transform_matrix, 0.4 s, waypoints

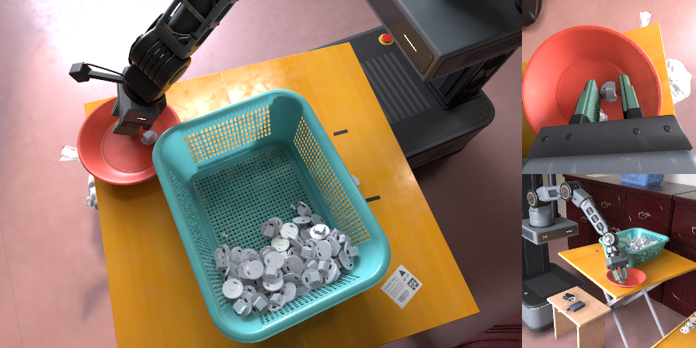R 744 32 37, 56 -12 -82, -20 -98 0, 30. Camera 660 485 683, -16 -35 -92, -92 40 1
matrix: 0.805 -0.203 0.558 0.744 -0.167 -0.979 -0.115 0.032 0.569 0.000 -0.822 0.037; gripper: 0.030

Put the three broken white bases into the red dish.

matrix: 0.813 -0.168 0.558 0.630 -0.141 -0.986 -0.092 0.061 0.565 -0.004 -0.825 0.146; gripper: 0.052
